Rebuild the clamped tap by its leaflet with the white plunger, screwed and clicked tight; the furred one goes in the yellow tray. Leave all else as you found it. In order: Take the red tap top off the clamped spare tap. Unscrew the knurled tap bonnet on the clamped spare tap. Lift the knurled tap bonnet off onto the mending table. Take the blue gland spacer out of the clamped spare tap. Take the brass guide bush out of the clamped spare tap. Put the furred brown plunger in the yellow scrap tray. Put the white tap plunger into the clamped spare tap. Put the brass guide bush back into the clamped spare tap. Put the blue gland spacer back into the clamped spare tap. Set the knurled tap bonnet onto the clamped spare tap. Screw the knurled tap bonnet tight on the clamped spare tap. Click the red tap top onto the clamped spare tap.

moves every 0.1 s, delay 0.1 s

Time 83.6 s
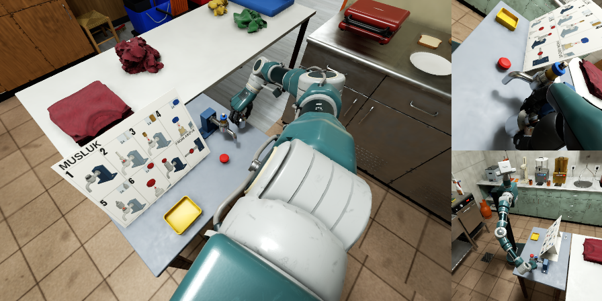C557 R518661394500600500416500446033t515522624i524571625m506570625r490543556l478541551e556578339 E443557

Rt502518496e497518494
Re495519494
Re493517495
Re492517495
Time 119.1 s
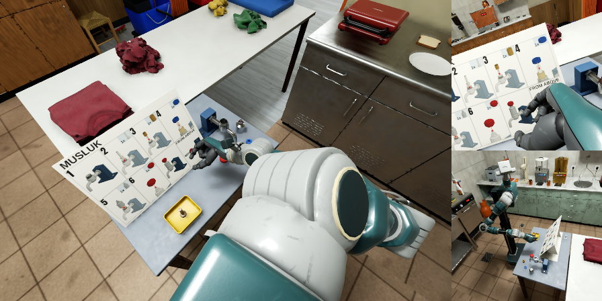C557 R478636335424560476471502596014t516527624i515568625m506544574r490541566l479539559e585608270 E443557

R507468542501518498500
R507468542500519498500
R507468541500519499500
R507468541501518499500
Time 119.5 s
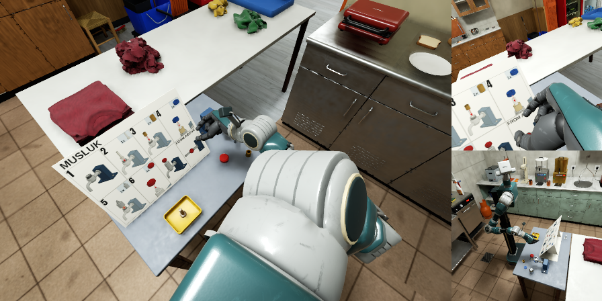C557 R482622354422562497498503600014t516527624i515568625m506544574r490541566l478539560e574617274 E443557

R507468541501518498500
R507468542500519498500
R507468542500519498500e476503545
R507467541501518498500
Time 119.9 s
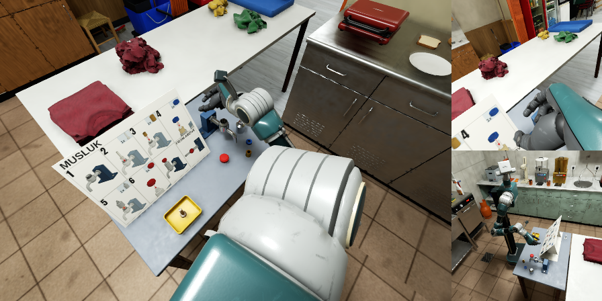C557 R485609372425564518525502597014t516527624i515568625m506544574r490541566l478539560e563621289 E443557

R507467541501518498500
R507468540500519498500
R507470538500518498500
R506473534501516498500e485482540
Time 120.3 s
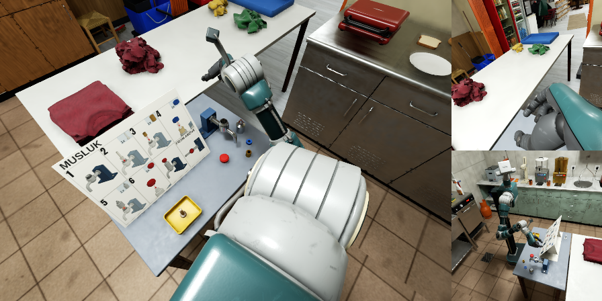C557 R489595391434566537550502587014t516527624i515568625m506544574r490541566l478539560e552618309 E443557

R505477528501513498500
R505481522501510498500
R504486514500507499500
hold
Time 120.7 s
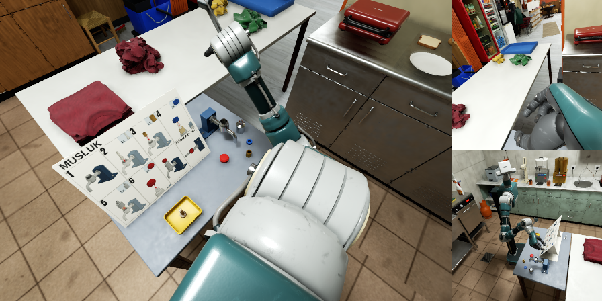C557 R492587403443567548564499577014t516527624i515568625m506544574r490541566l478539560e548611320 E443557

R500498499
hold
hold
B500502498
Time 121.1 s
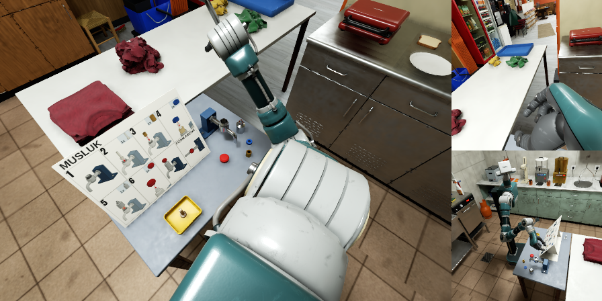C557 R492586404444567549566500575014t516527624i515568625m506544574r490541566l478539560e548611321 E443557

B500507490
R500499498 B500516479
B500525468
B501533459
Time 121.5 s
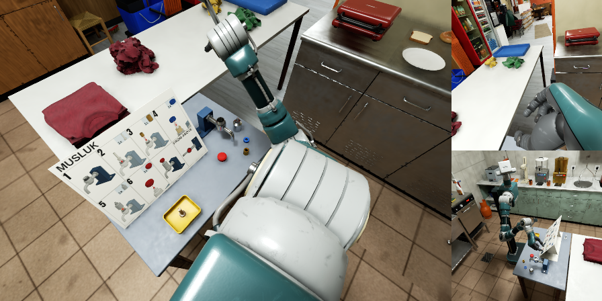C558 R492586403444567549566500575014t516527624i515568625m506544574r490541566l478539560e547611321 E443557

B501540449
B502546441
B502551434
B503555428
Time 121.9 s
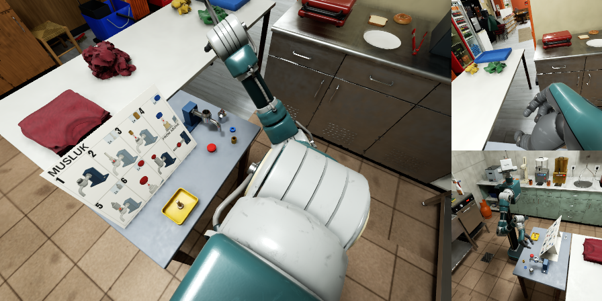C557 R491586404444567549566500576014t516527624i515568625m506544574r490541566l478539560e547611320 E443557

B503559423
B504561420
B504563419
B504562419
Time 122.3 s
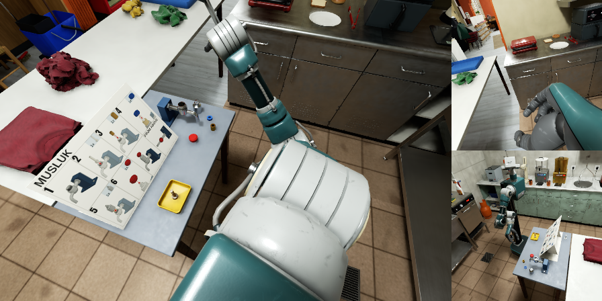C557 R491586404444567549565500576014t516527624i515568625m506544574r490541566l478539560e547611321 E443557

B503561420
B503559423
B503556428
B503551434
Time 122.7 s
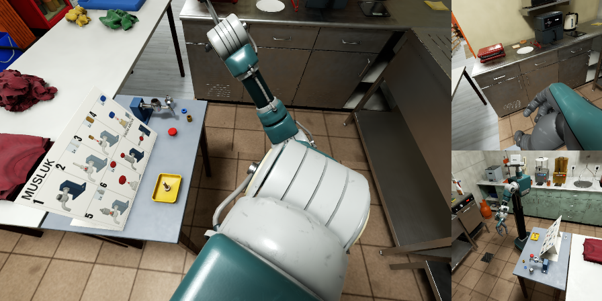C557 R492586404444567549565500576014t516527624i515568625m506544574r490541566l478539560e548611321 E443557

B502545441
B501539449
B501532458
B500524468
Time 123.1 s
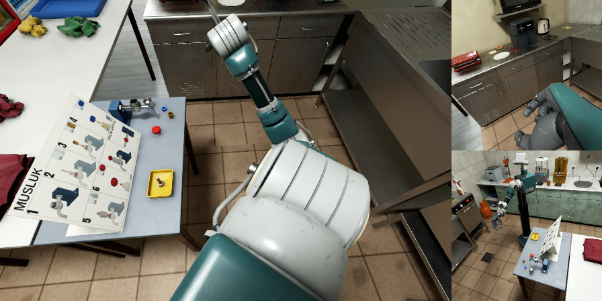C557 R492586404444567549566500576014t516527624i515568625m506544574r490541566l478539560e548611321 E443557

B500516479
B500508490
B501504497
B502506501
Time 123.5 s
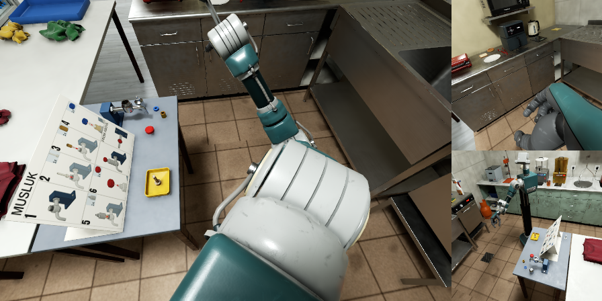C557 R492586404444567549566500576014t516527624i515568625m506544574r490541566l478539560e548611321 E443557

B504513501
B506521500
B508527500
B511533500
